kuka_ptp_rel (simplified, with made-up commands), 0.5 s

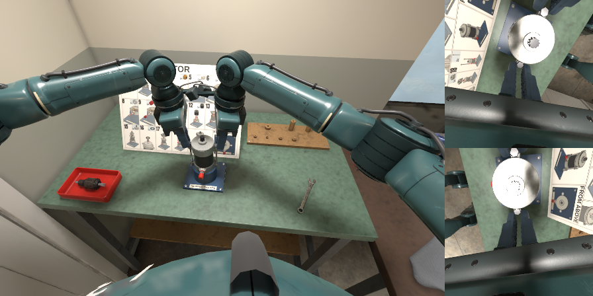R joints 75 2 -72 67 75 -93 -39, 509 56 1005, -3 15 -99, 99 17 -1, 9. L joints 82 39 -85 91 88 -83 -28, 506 152 1004, 2 -15 -99, -99 -17 0, 10. Torso joints 469. Base. Head 6 46. Camera 110 8 1398, 69 7 -72, 11 -99 0

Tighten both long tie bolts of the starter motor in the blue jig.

R: PTP_REL {A1 -1.60, A2 1.15, A3 0.61, A4 5.12, A5 -4.51, A6 0.19, A7 25.76}
R: GRIP(23.8)
L: PTP_REL {A1 0.03, A2 -2.31, A3 0.17, A4 -4.93, A5 2.66, A6 -2.60, A7 -25.51}
L: GRIP(19.9)
SET_torso({t1 1.4})
